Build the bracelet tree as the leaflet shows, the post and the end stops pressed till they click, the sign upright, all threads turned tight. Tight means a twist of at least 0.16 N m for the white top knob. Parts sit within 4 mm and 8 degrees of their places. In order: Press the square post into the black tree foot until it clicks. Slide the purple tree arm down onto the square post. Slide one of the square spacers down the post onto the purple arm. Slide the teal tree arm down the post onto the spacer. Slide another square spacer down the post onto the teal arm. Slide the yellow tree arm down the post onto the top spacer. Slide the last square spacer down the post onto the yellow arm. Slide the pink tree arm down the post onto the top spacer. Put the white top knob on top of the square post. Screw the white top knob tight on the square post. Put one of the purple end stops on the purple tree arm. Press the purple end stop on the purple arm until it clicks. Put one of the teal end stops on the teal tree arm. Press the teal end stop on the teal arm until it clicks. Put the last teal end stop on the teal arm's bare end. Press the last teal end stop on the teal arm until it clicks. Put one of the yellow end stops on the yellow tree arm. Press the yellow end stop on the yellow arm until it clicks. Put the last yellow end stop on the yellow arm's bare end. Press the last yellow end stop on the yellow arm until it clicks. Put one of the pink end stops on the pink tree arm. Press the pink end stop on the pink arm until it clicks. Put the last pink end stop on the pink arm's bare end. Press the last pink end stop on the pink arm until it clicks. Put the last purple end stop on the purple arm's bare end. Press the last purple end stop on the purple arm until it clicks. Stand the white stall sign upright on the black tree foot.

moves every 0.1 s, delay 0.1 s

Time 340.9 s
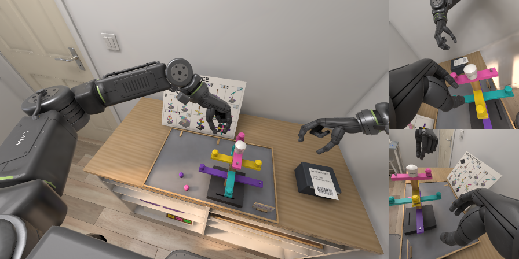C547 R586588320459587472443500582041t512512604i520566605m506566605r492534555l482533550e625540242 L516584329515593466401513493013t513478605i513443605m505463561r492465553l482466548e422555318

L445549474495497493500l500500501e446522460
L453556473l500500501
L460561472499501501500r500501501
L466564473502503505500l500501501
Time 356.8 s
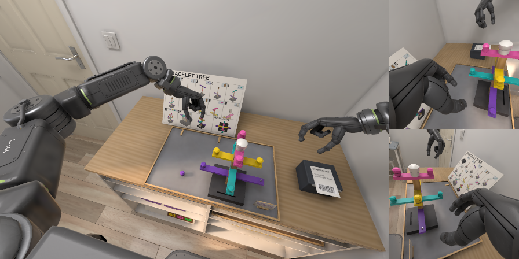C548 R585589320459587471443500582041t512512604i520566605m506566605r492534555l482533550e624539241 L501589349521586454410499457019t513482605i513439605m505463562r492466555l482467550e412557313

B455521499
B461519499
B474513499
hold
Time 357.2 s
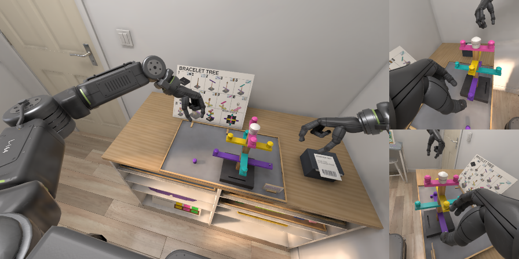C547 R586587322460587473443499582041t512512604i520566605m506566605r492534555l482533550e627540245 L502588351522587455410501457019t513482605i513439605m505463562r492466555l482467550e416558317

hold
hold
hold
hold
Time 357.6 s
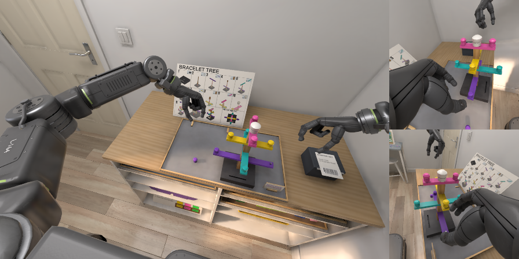C548 R585589321459587471443500582041t512512604i520566605m506566605r492534555l482533550e624539241 L501589350521586454410499457019t513482605i513439605m505463562r492466555l482467550e413558313

hold
hold
hold
hold
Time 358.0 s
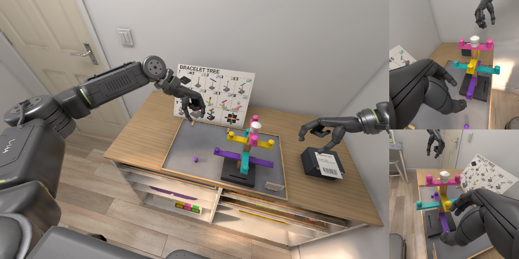C547 R586588321459587472443500582041t512512604i520566605m506566605r492534555l482533550e626540242 L501588351522587455410500457019t513482605i513439605m505463562r492466555l482467550e414558314

hold
hold
hold
hold
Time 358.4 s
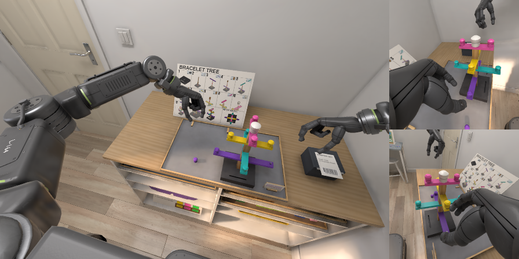C547 R586588320459587472443500582041t512512604i520566605m506566605r492534555l482533550e625540241 L501588350521587455410500457019t513482605i513439605m505463562r492466555l482467550e413558314

hold
Rt500497501i498505501m499494498
Rt500489501i496513501m499480487
Rt500482500i495519500m499472471
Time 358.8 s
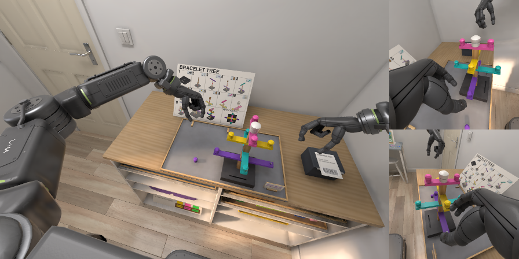C547 R586588320459587472443500582044t512508605i519572606m505557601r492534555l482533550e625539242 L501588350521587455410500457019t513482605i513439605m505463562r492466555l482467550e413558314

Rt501481498i495516498m500479465
Ri496510498m501491473
Rm501498489
Rm500499495
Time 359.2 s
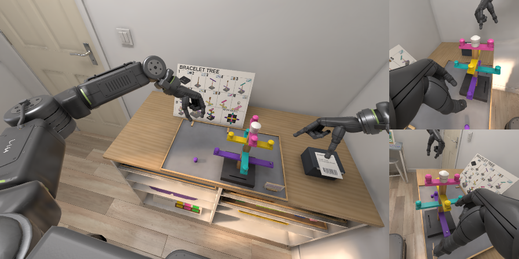C547 R586588321459587472443500582059t513491604i514588604m505537566r492534555l482533550e625540242 L501588350521587455410500457019t513482605i513439605m505463562r492466555l482467550e413558314

Rt500499500m500500497
R498500498t500508501i500492501
R493501495501503497500t500514501i500486501
R485504490502506493500t500513501i500484501
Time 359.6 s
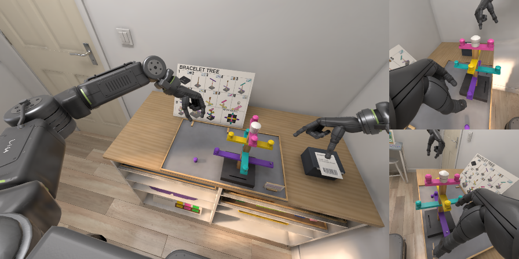C547 R585588320459587472443500582055t513492604i513584605m505537562r492534555l482533550e625540242 L501588350521587455410500457019t513482605i513439605m505463562r492466555l482467550e413558314

R472509482502508486500i500486500
R458512475503508480500i500486500
R445514469503504475500t500503498i500489500
R436513467503499474500t500508499i500495500
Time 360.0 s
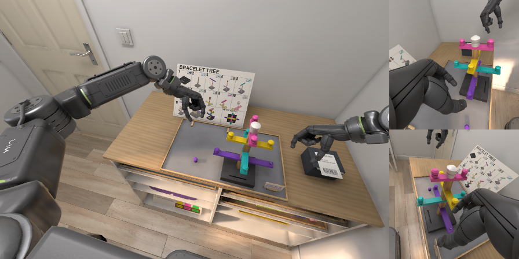C547 R576592315472593477451507587034t513504605i513565605m505537562r492534555l482533550e626537237 L501588350521587455410500457019t513482605i513439605m505463562r492466555l482467550e413558314

R430510469502497475500t500511500i500497500e485476535
R427508474503498479500t500507500i499500500e477472549
R427507482505502484500t500507500i501490499m500500499r500500499l500500499e468475560
R427510490506506489500t500501500i500499500m500500501r499500500l500499500
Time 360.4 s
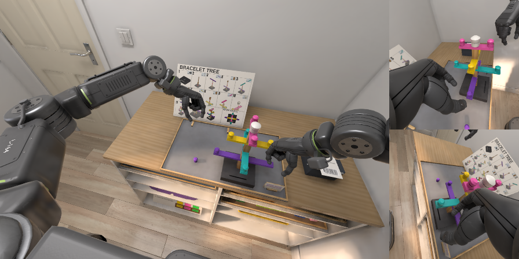C547 R555595306500598479452518586022t513514605i513561605m505537562r492534555l482533550e622530245 L501588351521587455410500457019t513482605i513439605m505463562r492466555l482467550e414558314

R429518503507509492500t500502500i500499500m500500501
R431526516508512495500t499502500i499504501l500500501
R437534531508514498500
R444540541508514500500e440531561
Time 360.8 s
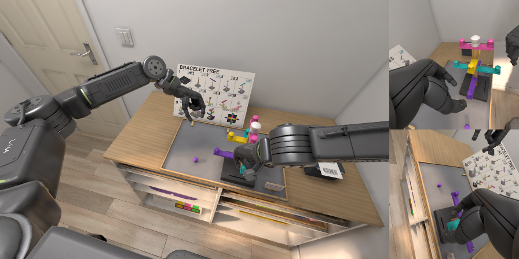C547 R532602307509599486463517591019t513517605i513560606m505537563r491534555l482533550e607525269 L501588351521587455410500457019t513482605i513439605m505463562r492466555l482467550e414558314

R452543548507514502500t500501500e443537549
R459545552507514502500r501500500
R464546554507514503500
R467547555507514503500
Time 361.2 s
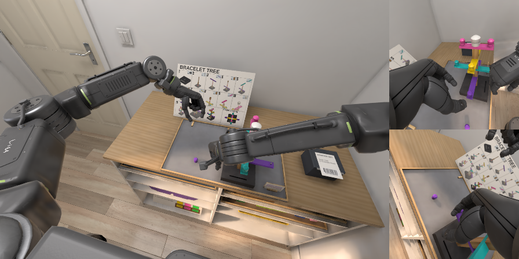C547 R516616323506599491478510597018t512518605i513560606m505537563r492534556l482533550e588536287 L501588350521587455410500457019t513482605i513439605m505463562r492466555l482467550e414558313

R470547555506513504500
R473546553506512504500e452545513
R478543547505510503500
R484538537505508502500e463540503
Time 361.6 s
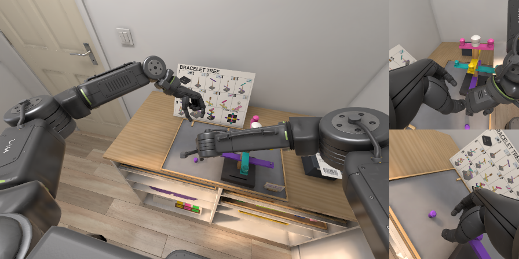C547 R504633343501600497492503600018t512518605i513560606m505537563r492534556l482533550e568554295 L501588350521587455410500457019t513482605i513439605m505463562r492466555l482467550e414558313

R492530523504506501500e478537498
R498522511503504501500e490530496
R503514503
hold
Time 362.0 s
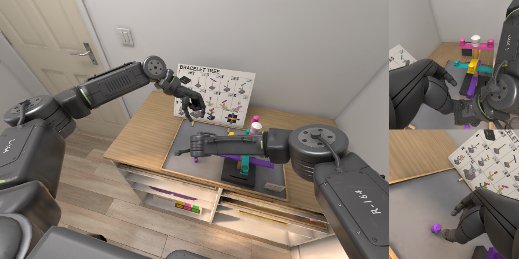C547 R501642349500600500497500600018t512518605i513560606m505537563r492534556l482533550e562564294 L501588350521587455410500457019t513482605i513439605m505463562r492466555l482467550e414558313

hold
hold
hold
hold
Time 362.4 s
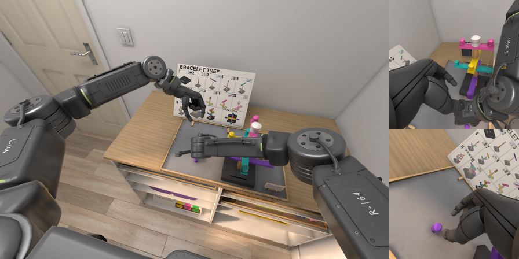C547 R501642349500600500498500600018t512518605i513560606m505537563r492534556l482533550e563564294 L501588350522587455410500457019t513482605i513439605m505463562r492466555l482467550e414558313

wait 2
R503499499
hold
R503499499
hold
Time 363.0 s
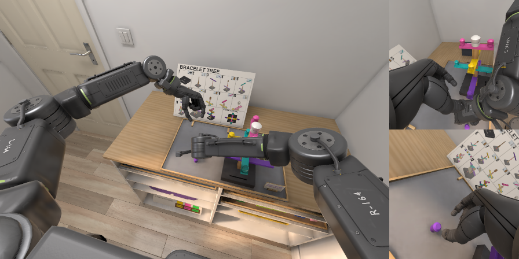C547 R502642349500600500498500600018t512518605i513560606m505537563r492534556l482533550e563564294 L501588350522587455410500457019t513482605i513439605m505463562r492466555l482467550e414558313

hold
hold
R500503499
R499508499e497514497
R499517499e497523494
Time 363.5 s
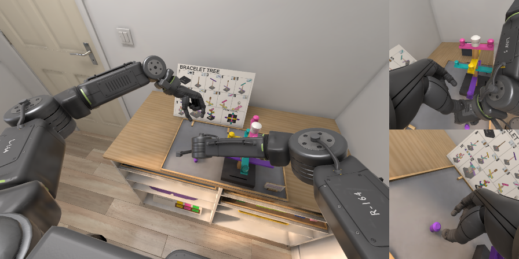C547 R502643349500600500498500600018t512518605i513560606m505537563r492534556l482533550e563565294 L501588350522587455410500457019t513482605i513439605m505463562r492466555l482467550e414558313

R499523498e496530491
R499526498e495532489
R499525498e494531489
R500520498e495525490
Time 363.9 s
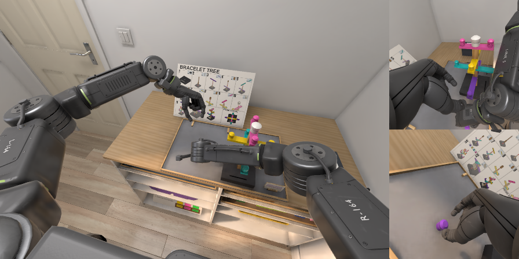C547 R501652349500600500498500600018t512518605i513560606m505537563r492534556l482533550e561575291 L501588350522587455410500457019t513482605i513439605m505463562r492466555l482467550e414558313

R501513499e497518492
R501506499
hold
hold
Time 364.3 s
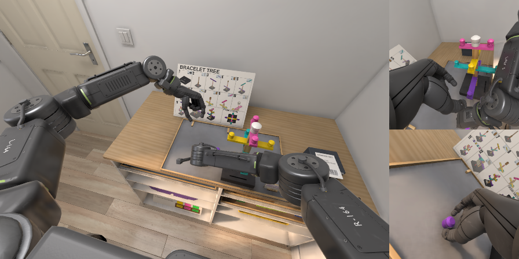C547 R501655349500600500498500600018t512518605i513560606m505537563r492534556l482533550e561580289 L501588350522587455410500457019t513482605i513439605m505463562r492466555l482467550e414558313

Rt500503500i500495500
Rt500505500i500493500
Rt500505500i500493500
Rt500505500i500493500
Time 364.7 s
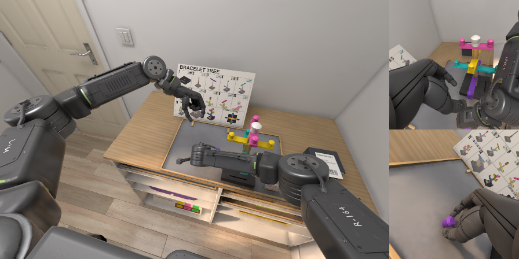C547 R501655349500600500498500600011t513522605i513554606m505537563r492534556l482533550e561580289 L501588350522587455410500457019t513482605i513439605m505463562r492466555l482467550e414558313

Rt500504500i501493500
Rt500501500i501496499
Rt500505498i501492497m500500499r500500499l500500499
Rt501511497i502489496m500500497r500500497l500500498
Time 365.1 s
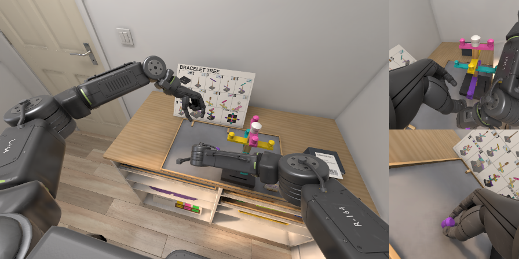C547 R501655350500600500498500600009t512522605i513552606m505537563r492534556l482533550e561580289 L501588350522587455410500457019t513482605i513439605m505463562r492466555l482467550e414558314

Rt501512496l501500498
Rt501513497m500500497l501500498
Ri501489497m500500497r499500498l501500498
Rt501511497i501489496r499500498
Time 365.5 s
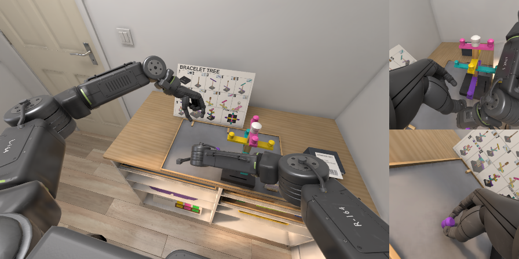C547 R501655349500600500498500600008t512524604i514551606m505537559r492534552l483533548e561580289 L501588350522587455410500457019t513482605i513439605m505463562r492466555l482467550e414558313

Rm500500497r500500498l500500498
hold
Rm500500497r500500498l500500498
hold
hold
